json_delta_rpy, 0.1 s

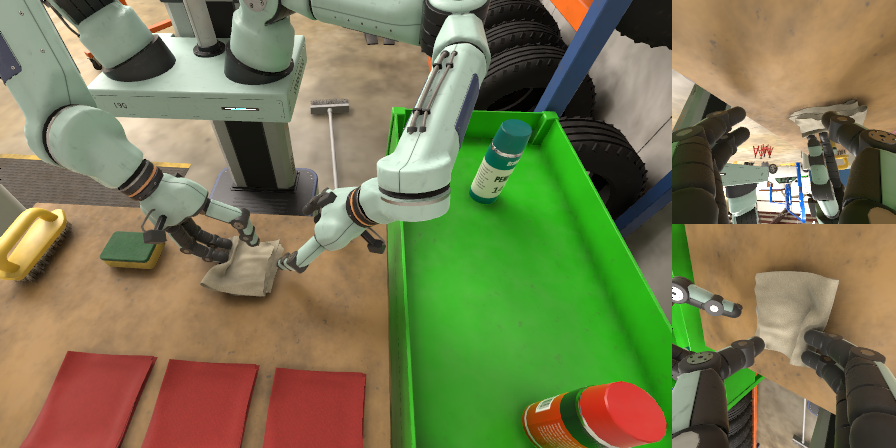R 554 207 842, -2 50 -87, 3 -87 -50, 50, tips 0 -37 176, 15 35 178, -15 35 178. L 530 332 844, -21 -61 -77, 94 -34 0, 99, tips 0 62 177, 15 -60 178, -15 -60 178. Camera 872 433 1345, -60 -6 -80, -8 100 -2

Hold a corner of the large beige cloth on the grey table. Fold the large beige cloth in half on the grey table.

{"left": {"position": {"x": 0.2, "y": 1.3, "z": -0.3}, "rotation": {"roll": -0.9, "pitch": 0.8, "yaw": 0.4}, "grip": 0.66}}
